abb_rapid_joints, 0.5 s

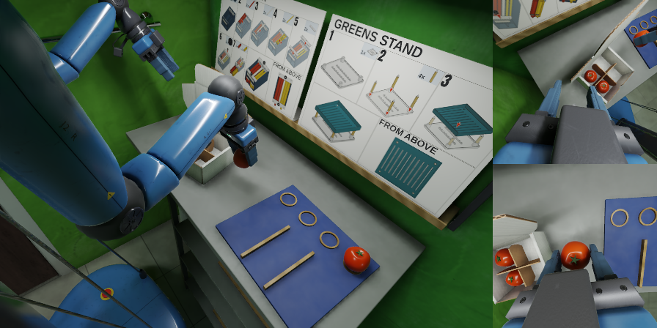R joints -13 4 101 -5 -87 16, 521 -136 126, 32 -2 -95, -7 -100 0, 56. L joints 14 9 109 33 -99 -54, 546 210 235, 38 -46 -80, -77 -63 0, 50. Torso joints 787. Base. Camera 75 -508 631, 57 46 -68, 68 -73 7
T_ROB_R: MoveAbsJ [-12.9,4.1,100.9,-5.3,-87.1,16.4], vmax, fine, tool0;
T_ROB_R: g_MoveTo 55.5;
T_ROB_L: MoveAbsJ [14.4,9.2,108.6,33.3,-98.5,-54.3], vmax, fine, tool0;
T_ROB_L: g_MoveTo 50.5;
Set_torso [786.8];
Set_base [0.0,0.0,0.0];

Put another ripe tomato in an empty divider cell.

T_ROB_R: MoveAbsJ [-26.5,11.2,91.8,-7.4,-85.3,23.2], vmax, fine, tool0;
T_ROB_R: g_MoveTo 53.7;
Set_base [0.1,0.1,0.0];
